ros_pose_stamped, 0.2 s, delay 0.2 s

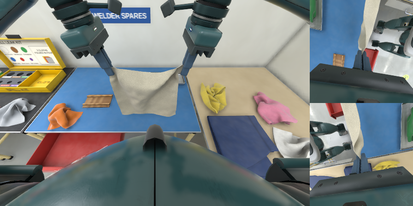R 384 -91 1149, 0 13 -99, 100 0 0, 2. L 383 139 1149, 0 -20 -98, -100 0 0, 2. Base. Head 0 52. Camera 105 1 1337, 62 0 -78, 0 -100 0
right_pose: {position: {x: 0.3837, y: -0.0913, z: 1.1491}, orientation: {x: -0.706, y: -0.705, z: -0.048, w: 0.046}}
right_gripper: {position: 0.0020}
left_pose: {position: {x: 0.3825, y: 0.1389, z: 1.1491}, orientation: {x: 0.703, y: -0.704, z: 0.071, w: 0.070}}
left_gripper: {position: 0.0019}
base: {forward: 0.0000, left: 0.0000, turn_left: 0.000}
head: {pan: 0.000, tilt: 0.899}

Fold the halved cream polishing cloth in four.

right_pose: {position: {x: 0.3740, y: -0.1341, z: 1.1185}, orientation: {x: -0.707, y: -0.707, z: -0.007, w: 0.004}}
right_gripper: {position: 0.0029}
left_pose: {position: {x: 0.3718, y: 0.1071, z: 1.1180}, orientation: {x: 0.704, y: -0.706, z: 0.053, w: 0.051}}
left_gripper: {position: 0.0021}
base: {forward: 0.0000, left: -0.0001, turn_left: 0.000}
